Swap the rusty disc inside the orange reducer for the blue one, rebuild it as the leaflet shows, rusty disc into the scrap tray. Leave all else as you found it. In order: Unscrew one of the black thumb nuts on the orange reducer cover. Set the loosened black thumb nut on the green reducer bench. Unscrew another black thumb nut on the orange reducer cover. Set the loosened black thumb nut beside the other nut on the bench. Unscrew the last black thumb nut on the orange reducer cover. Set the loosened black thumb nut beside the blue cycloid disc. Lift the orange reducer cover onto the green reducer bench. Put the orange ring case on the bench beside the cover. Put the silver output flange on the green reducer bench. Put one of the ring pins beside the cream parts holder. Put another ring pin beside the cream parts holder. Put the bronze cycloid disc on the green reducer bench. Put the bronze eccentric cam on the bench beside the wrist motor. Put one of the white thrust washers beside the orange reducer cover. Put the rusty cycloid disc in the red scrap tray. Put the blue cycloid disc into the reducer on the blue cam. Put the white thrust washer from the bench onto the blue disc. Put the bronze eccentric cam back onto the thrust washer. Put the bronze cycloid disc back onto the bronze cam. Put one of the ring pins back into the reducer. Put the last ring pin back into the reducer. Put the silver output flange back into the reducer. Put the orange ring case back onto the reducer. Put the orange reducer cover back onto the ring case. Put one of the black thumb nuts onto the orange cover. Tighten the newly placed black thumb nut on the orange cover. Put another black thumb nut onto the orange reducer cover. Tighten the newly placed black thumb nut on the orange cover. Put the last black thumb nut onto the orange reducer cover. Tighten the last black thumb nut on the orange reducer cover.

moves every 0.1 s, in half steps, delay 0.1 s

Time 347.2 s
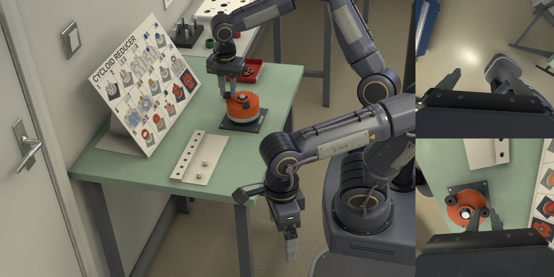C537 R489772661500600500409500542023e564691670 L514748482500600500482500598110e590681501

R503500501500606500500
R503500501500606500500e498492488
R503500501500606500500
R503500501498606501500
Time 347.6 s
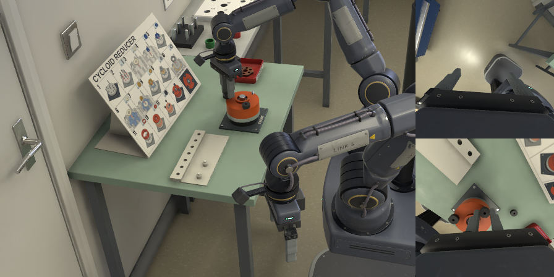C537 R489772661500600500464500593023e563689667 L514748482500600500482500598110e590680501

R501500502498608501500
R501500502500606500500
R501500502500608500500
R501500504500606500500
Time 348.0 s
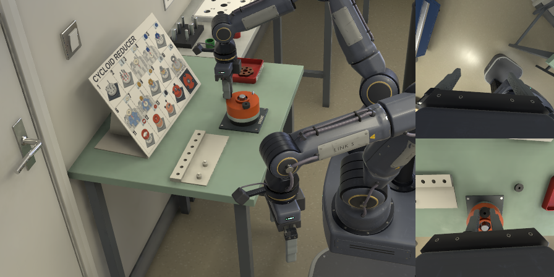C537 R489772661500600500542500591023e563687662 L514748482500600500482500598110e590680501

R501500504500608500500
R501500504500606500500
R501502504500608500500
R501502504500608500500
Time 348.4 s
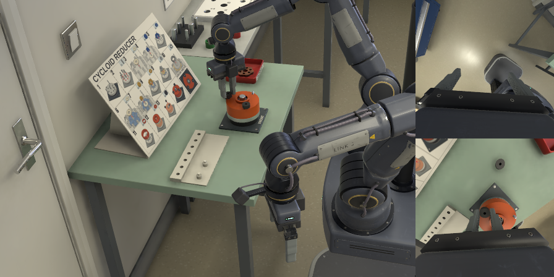C537 R489773661500600500594500533023e562685657 L514748482500600500482500598110e590680501

R503502503500608500500
R503502503500606500500
R503502503500608500500
R503502503500606500500e496498482
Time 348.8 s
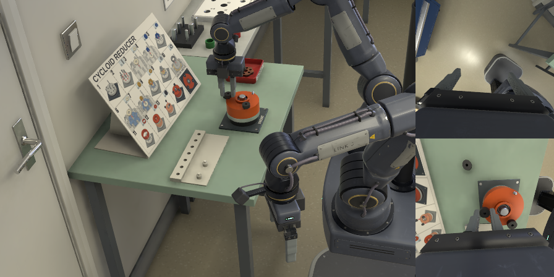C537 R489773661500600500585500447023e561684652 L514748482500600500482500598110e590680501

R503502503500608500500
R503502503500600500500
R503502503500564500500
R503502503500522500500
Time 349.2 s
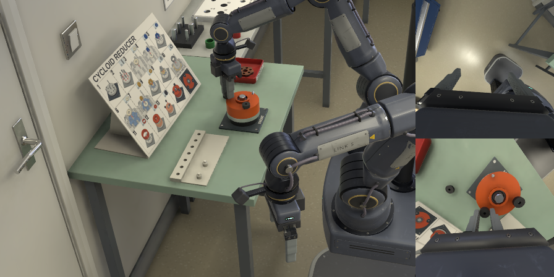C537 R489773661499600500535500406023e560683649 L514748482500600500482500598110e590681501

hold
hold
R503498501500500500500
hold
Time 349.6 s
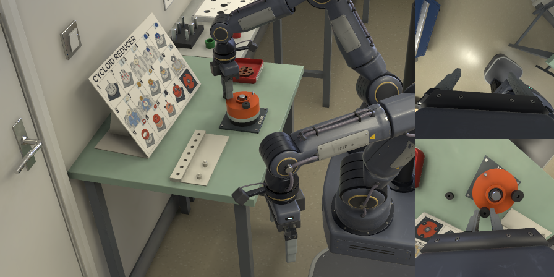C537 R489773661499600500531500405023e560683648 L514748482500600500482500598110e590681501

hold
hold
R503498501500500500500
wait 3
R503498501500500500510
R503498501500500500508
hold
hold
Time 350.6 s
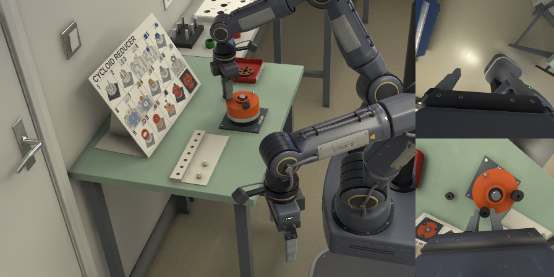C537 R489772661499600500531500405031e560683648 L514748482500600500482500598110e590681501

R502500499500488500500
R503500501500450500500
R504500500500412500500
R503500501500396500500
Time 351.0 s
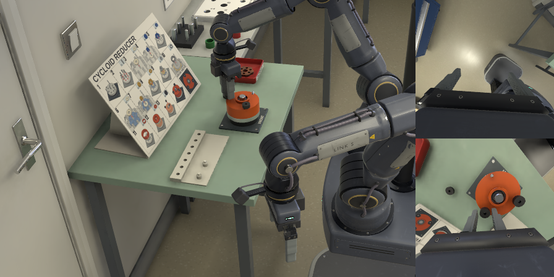C537 R489773661500600499561500421031e561684651 L514748482500600500482500598110e590681501

R503500501500394500500
R503498501500396500500
R503498501501394502500
R502498499501394502500
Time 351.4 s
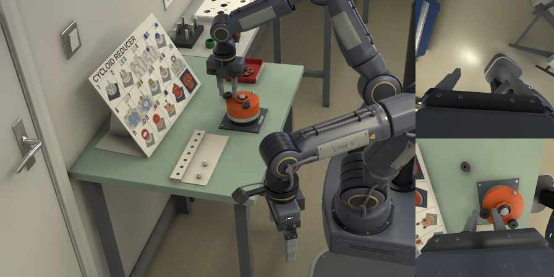C537 R489773662499600500600501498031e562685655 L514748482500600500482500598110e590681501

R502498499500396500500
R502498499500392500500
R503498501500394500500
R503498501500394500500
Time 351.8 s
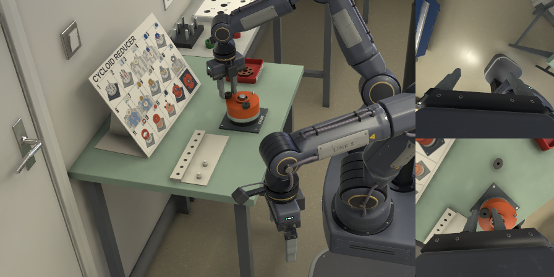C537 R489773662500600500571500570031e562686660 L514748482500600500482500598110e590681501

R502498499500394500500
R502498499500394500500
R503498501501396502500
R503498501501392502500
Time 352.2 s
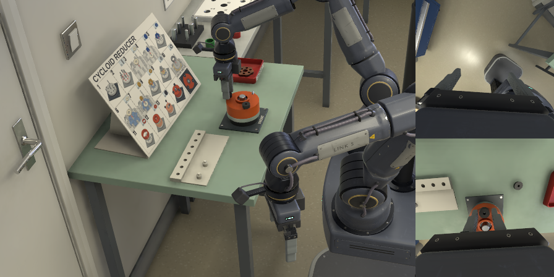C537 R489772662500600500511500599031e563688664 L514748482500600500482500598110e590681501

R502498499500392500500e503512525
R502500499500394500500
R503500501500396500500
R502498499500392500500
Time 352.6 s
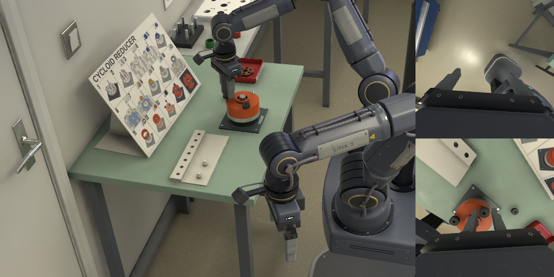C537 R489772662500600500429500570031e564690669 L514748482500600500482500598110e590681501

R502498499501392502500
R503498501501396502500
R502498499500396500500
R502498499500394500500
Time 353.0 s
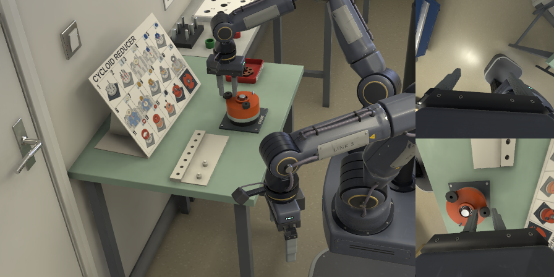C537 R489772661500600499400500498031e564692672 L514748482500600500482500598110e590681501

R503498501501392502500
R503498501501396502500
R502498499500396500500e498518524
R502498499500394500500
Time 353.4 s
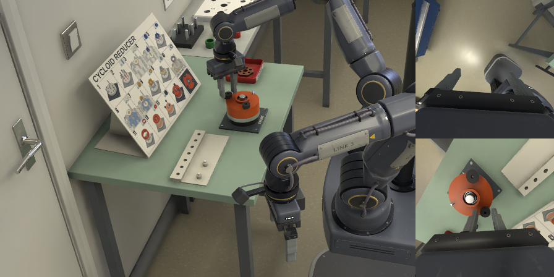C537 R489772661500600500424500434031e564695677 L514748482500600500482500598110e590681501

R503500501500406500500
R502500499500440500500
hold
R502498499
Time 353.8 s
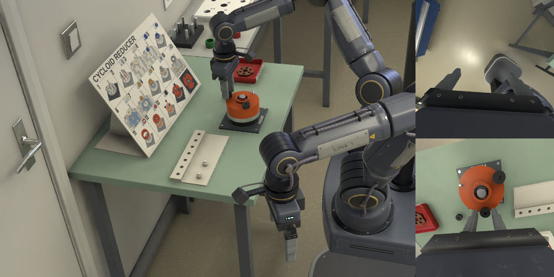C537 R489772661500600500461500408031e564698679 L514748482500600500482500598110e590680501

R503498501501500502481
hold
hold
R503498501
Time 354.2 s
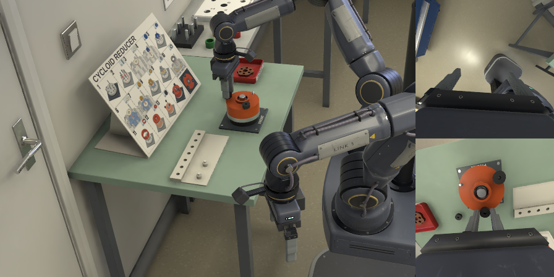C537 R489772661499600500461499408023e564697679 L514748482500600500482500598110e590680501

hold
hold
R503498501500544500500
R503498501499590498500
R503498501499606498500
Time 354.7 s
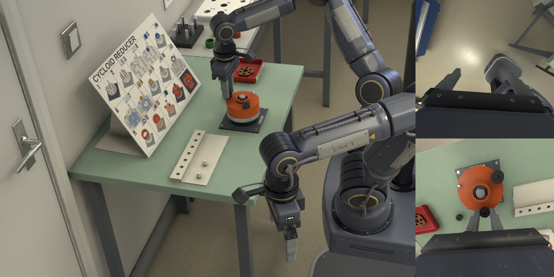C537 R489772661499600500441499419023e564696677 L514748482500600500482500598110e590680501

R503498501500604500500
R503498501502606499500
R503498501499606498500
R503498501500608500500
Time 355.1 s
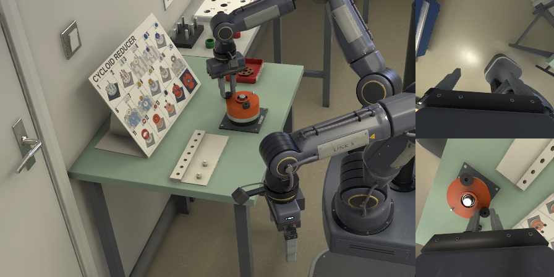C537 R489772661499600499400499495023e564693673 L514748482500600500482500598110e590680501

R503498501501604497500
R503498501499606498500e497494486
R503500501500606500500
R503500501500608500500
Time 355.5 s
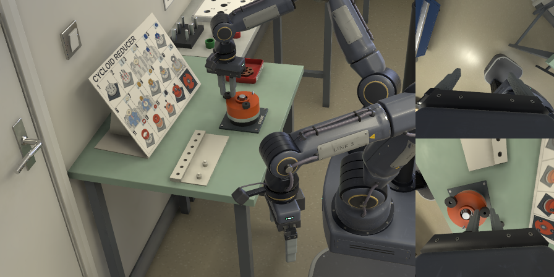C537 R489772661499600500420500560023e564690669 L514748482500600500482500598110e590681501

R503500501499606498500
R503500501499608498500
R503500501500604500500
R503500501500606500500
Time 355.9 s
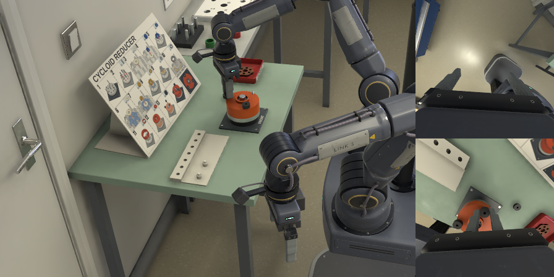C537 R489772661500600500496500600023e563688665 L514748482500600500482500598110e590681501

R503500501500606500500
R503500501500606500500
R503500501498604501500
R503500503498608501500
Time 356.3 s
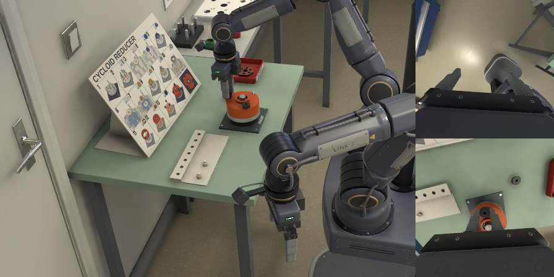C537 R489772661500600500568500573023e563686660 L514748482500600500482500598110e590681501

R503500503500608500500
R503500503500608500500
R503500503500606500500
R503500503500608500500e496496484
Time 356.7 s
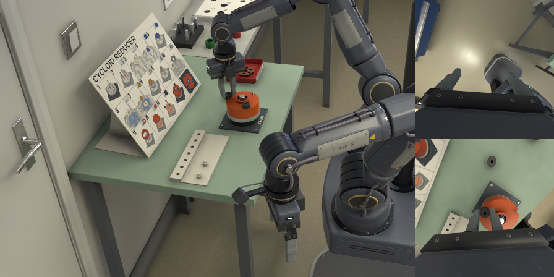C537 R489772661500600500600500502023e562685656 L514748482500600500482500598110e590681501

R503500503500606500500
R503500503500608500500
R503500503500606500500
R503500503499608498500
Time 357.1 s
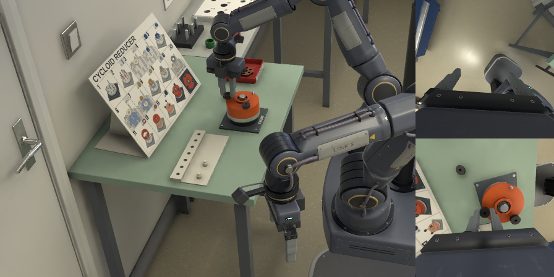C537 R489772661499600500572500431023e561684651 L514748482500600500482500598110e590681501

R503500503499600498500
R503500503500560500500
R503500503500524500500
hold
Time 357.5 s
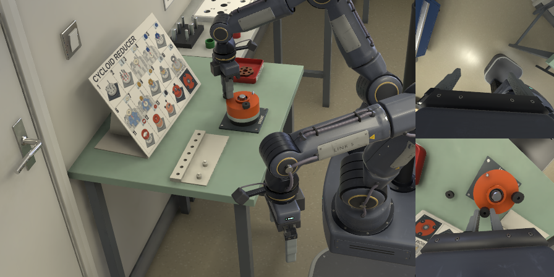C537 R489772661499600500532500405023e560683648 L514748482500600500482500598110e590681501

hold
R503500503500498500510
R503500503500498500508
hold
hold
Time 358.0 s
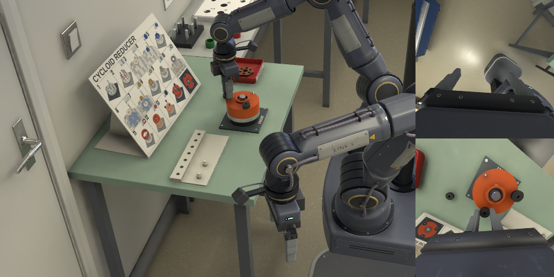C537 R489772661499600500531500405032e560683648 L514748482500600500482500598110e590681501

hold
hold
R502498499500492500500
R502498499500456500500
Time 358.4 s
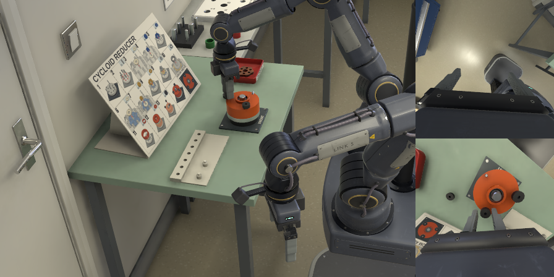C537 R489773662499600500533500406031e560683648 L514748482500600500482500598110e590681501

R502498499500416500500
R502498499500396500500
R503500501500394500500
R503500501500396500500
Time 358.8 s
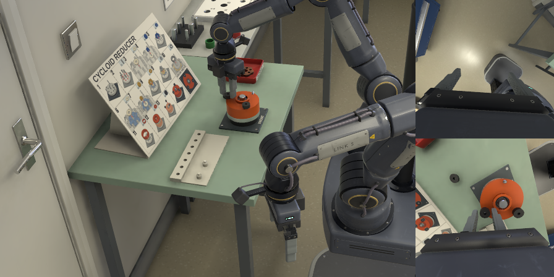C537 R489773662500600500586500449031e561684653 L514748482500600500482500598110e590681501

R502498499500394500500
R502498499501394502500
R503498501501394502500
R503498501500392500500
